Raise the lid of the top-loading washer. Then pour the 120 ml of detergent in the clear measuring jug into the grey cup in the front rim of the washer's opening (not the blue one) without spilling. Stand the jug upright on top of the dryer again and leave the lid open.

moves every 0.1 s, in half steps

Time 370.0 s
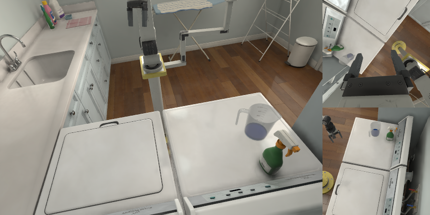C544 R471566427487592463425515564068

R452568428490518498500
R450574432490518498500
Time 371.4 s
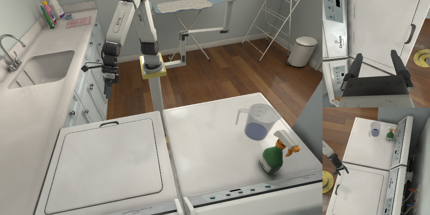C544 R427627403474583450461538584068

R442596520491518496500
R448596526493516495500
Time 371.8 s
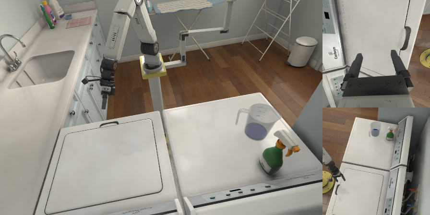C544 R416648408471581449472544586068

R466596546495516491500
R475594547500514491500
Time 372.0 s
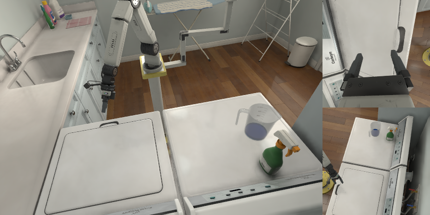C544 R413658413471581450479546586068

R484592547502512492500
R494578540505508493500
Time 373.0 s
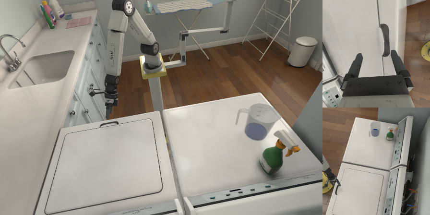C544 R412675419473585454486543589068

R492544468501498497500
R494544472499498498500
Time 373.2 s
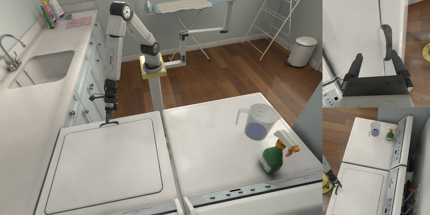C544 R411680416474585455486543589068

R498540476499500498500
R500532484499500498500
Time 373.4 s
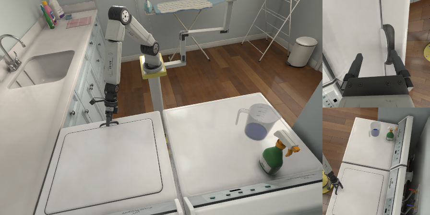C544 R411684414475585454486544589068

R502524487497500499500
R502520490493500499500
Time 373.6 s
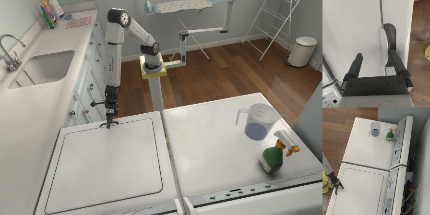C544 R411687413475585453486545588068

R501512493486500499500
R500506496483500498500
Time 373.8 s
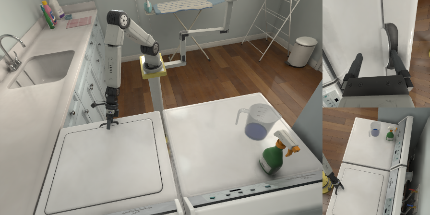C544 R411688412476582448487550586068

R502500499480500497500
R502498499480500497500
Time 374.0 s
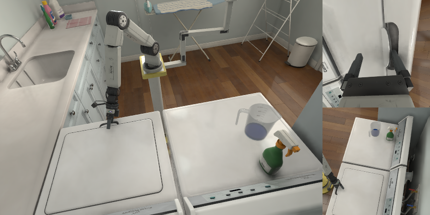C544 R411687412477579443487556582068

R500496500482500496500
R500494500483500498500
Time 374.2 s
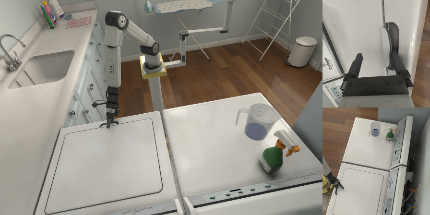C544 R411687412478575438488561578068

R501486497
R501476497496500500500
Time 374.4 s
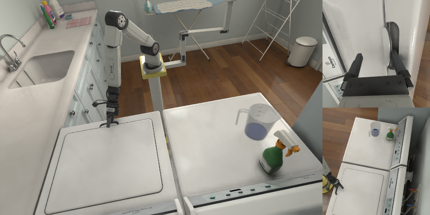C544 R411686412478574436489563577068

R499458494497500499500
R499436489494500501500
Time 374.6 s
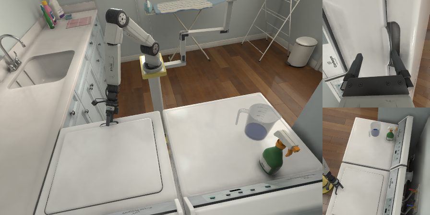C544 R411683412478574436490563577068

R500408487483502502500
R500388484471504504500
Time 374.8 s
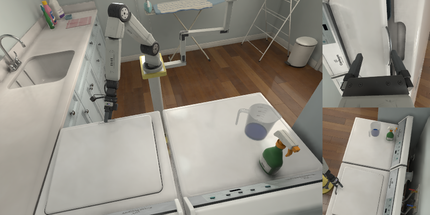C544 R411674412477570432490568573068

R500376479463506506500
R501374477460508506500
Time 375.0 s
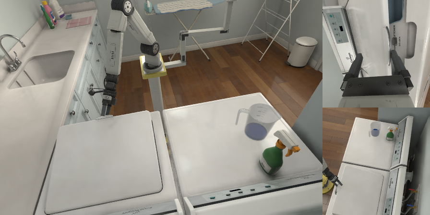C544 R412662411474561425491576565068

R503374471457510505500
R503374467456510503500
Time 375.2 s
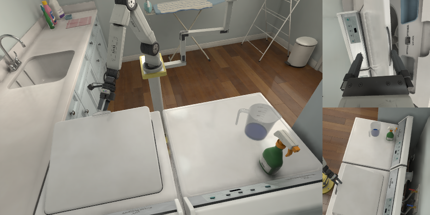C544 R412651409470550419493584554068

R505372459458508502500
R508372451462506500500
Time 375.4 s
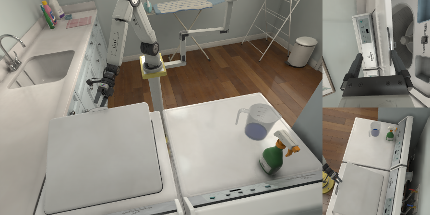C544 R412639405468539414495590543068

R509376441463502499500
R511380435462500498500
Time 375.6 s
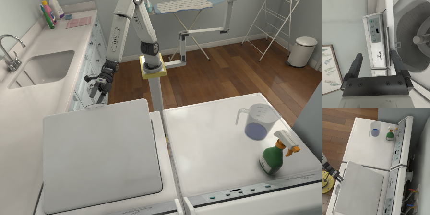C544 R413627400467530410496594533068

R511384428464498497500
R513390423469496496500
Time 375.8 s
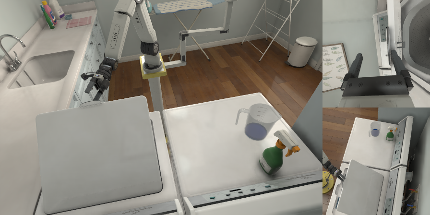C544 R414617393468521407497597523068

R516396416471496497500
R516402412473496496500
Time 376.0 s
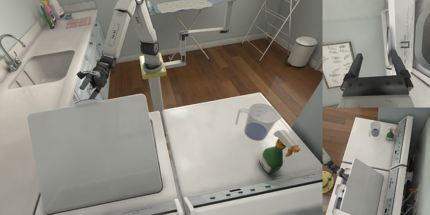C544 R416607385469513406498599514068

R518412406475496495500
R520420401478496496500
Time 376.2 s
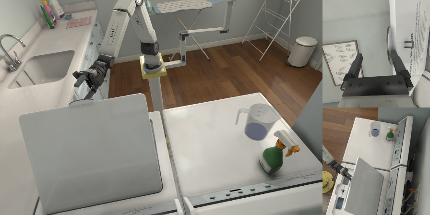C544 R417598376470506405499600507068

R521428396478496496500
R522438393478496498500
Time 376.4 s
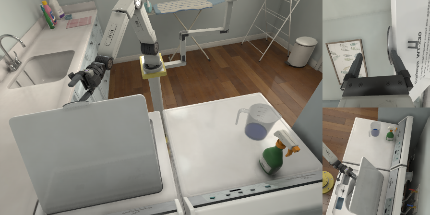C544 R419591366471500404500600500068

R522446393480494497500
R523454390482494496500
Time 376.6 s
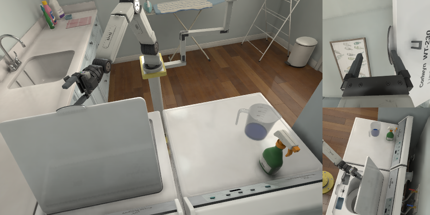C544 R421585355473494404500600493068

R524462387482494496500
R524468387483494498500
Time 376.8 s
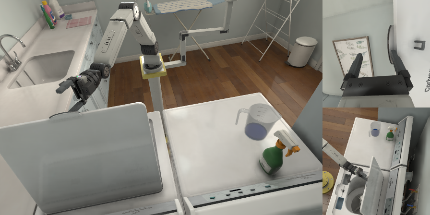C544 R423581344474488404501599487068

R523478395487494498500
R520484405490494498500
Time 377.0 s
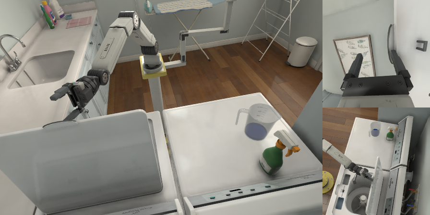C544 R424579334476484404502599483068

R518490415493496499500
R516494428495496498500
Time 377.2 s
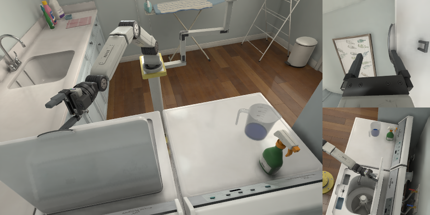C544 R426578325477481405502598480068

R514498438
R512500446497498499500
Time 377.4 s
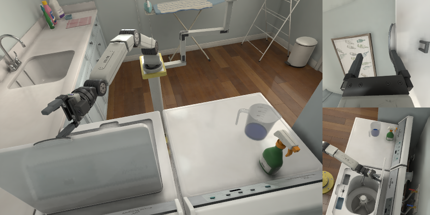C544 R427577319478480405503598479068

R510502456497498499500
R508504464497498499500
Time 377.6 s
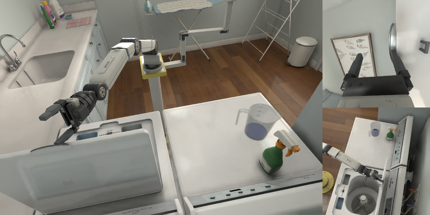C544 R428577315478479405503597478068

R508504473
R506504486500498500500
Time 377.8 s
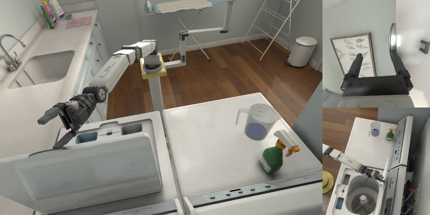C544 R428577313478478405503597477068

hold
hold
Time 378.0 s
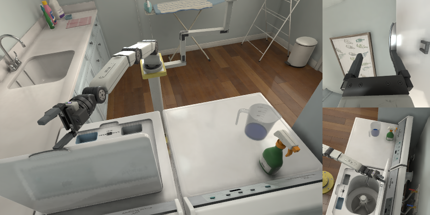C544 R428577313479478405503597477068

hold
R504498498
R506492499
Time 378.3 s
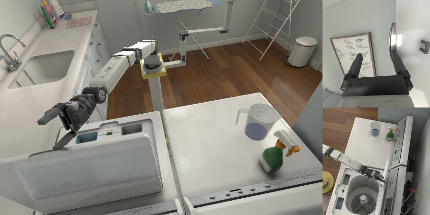C544 R428577313479479405503597477068

hold
hold
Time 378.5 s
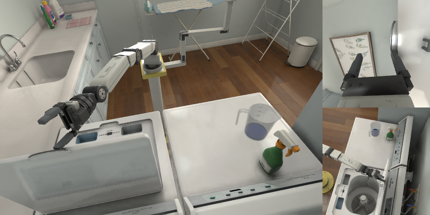C544 R429576313479479405503597478068

R500498500
hold
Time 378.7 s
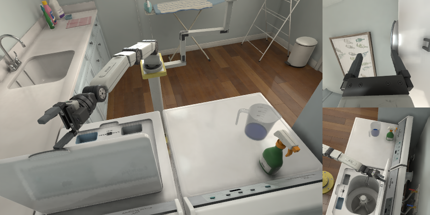C544 R429576313479479405503597478068

hold
R498500510
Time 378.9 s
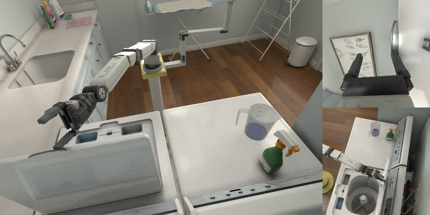C544 R429576313479479405503597478068

R497500520
R497498529
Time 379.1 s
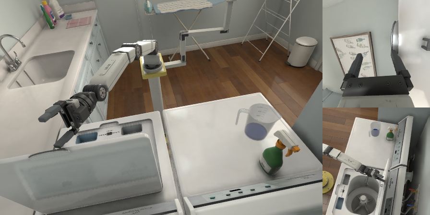C544 R429576315479479405503597478068

R498502530
R498500530
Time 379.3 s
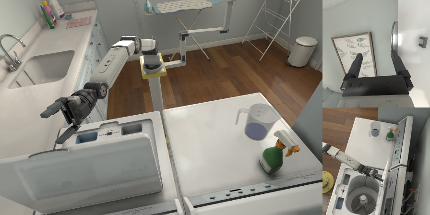C544 R429576318479479405503597478068

R499502519
hold
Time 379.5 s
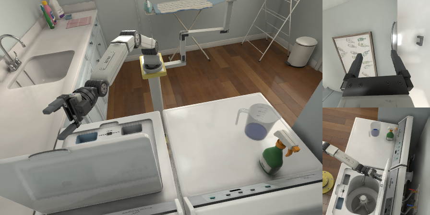C544 R428576320479479405503597478068

hold
R503502501
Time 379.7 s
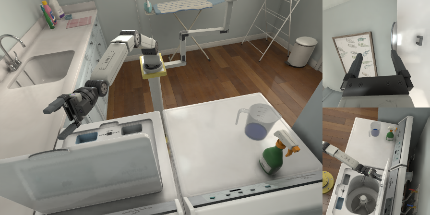C544 R428576320479479405503597478068

R514514504
R531528506502498499500
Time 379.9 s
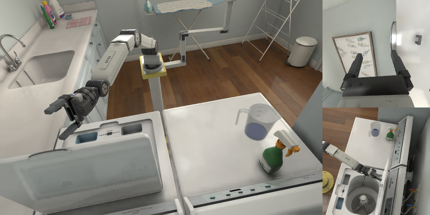C544 R429578321479479405503597478068

R552540504503492501500
R568544500506488503500
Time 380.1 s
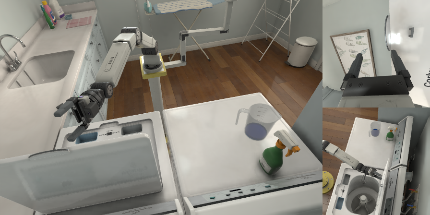C544 R434581321481480404504598479068

R571536489506488503500
R563522478505490504500
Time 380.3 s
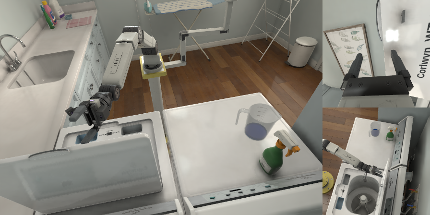C544 R442585320486482403503598481068

R547514466504494503500
R533506460
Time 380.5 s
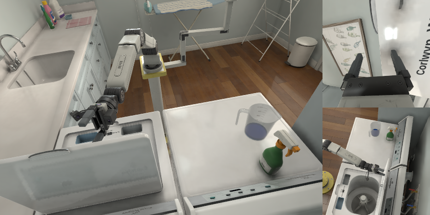C544 R447587317488483402502598483068

R523504458
R512502464
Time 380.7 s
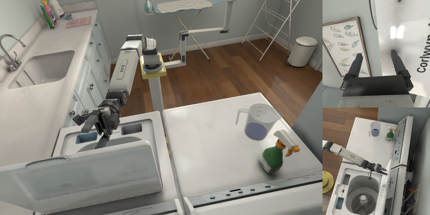C544 R449587313488483402503598483068

R507500478
R502500492
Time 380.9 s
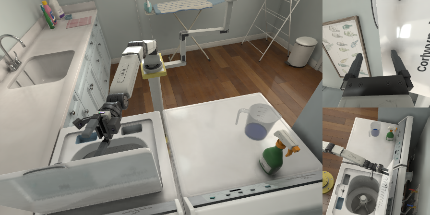C544 R450588310488483402503599483068

hold
hold
